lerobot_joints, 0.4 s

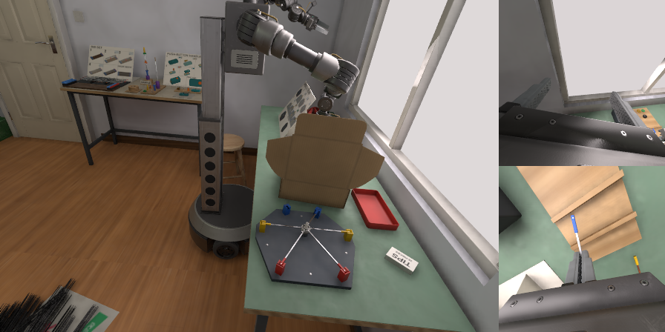R joints 71 21 -106 96 -67 -22 4, 455 -142 842, 4 3 -100, -35 -93 -4, 3. L joints -10 113 24 144 -35 -34 -54, 507 350 1338, 93 -17 -34, -25 -95 -21, 110. Torso joints 853. Base. Camera 67 -1347 1395, 3 85 -52, 100 1 7
{"right_j1.pos": 71.0, "right_j2.pos": 20.7, "right_j3.pos": -105.9, "right_j4.pos": 96.3, "right_j5.pos": -66.9, "right_j6.pos": -21.9, "right_j7.pos": 4.3, "right_grip.pos": 3, "left_j1.pos": -10.1, "left_j2.pos": 113.2, "left_j3.pos": 24.3, "left_j4.pos": 143.9, "left_j5.pos": -35.3, "left_j6.pos": -33.7, "left_j7.pos": -54.1, "left_grip.pos": 100, "t1.pos": 852.9, "forward.pos": 0.0, "left.pos": 0.0, "turn_left.pos": 0.0}

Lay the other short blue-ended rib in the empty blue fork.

{"right_j1.pos": 79.1, "right_j2.pos": 30.3, "right_j3.pos": -102.8, "right_j4.pos": 99.6, "right_j5.pos": -67.8, "right_j6.pos": -16.8, "right_j7.pos": 7.6, "right_grip.pos": 0, "left_j1.pos": -10.0, "left_j2.pos": 113.1, "left_j3.pos": 24.3, "left_j4.pos": 143.9, "left_j5.pos": -35.3, "left_j6.pos": -33.6, "left_j7.pos": -54.1, "left_grip.pos": 100, "t1.pos": 852.8, "forward.pos": 0.0, "left.pos": 0.0, "turn_left.pos": 0.0}
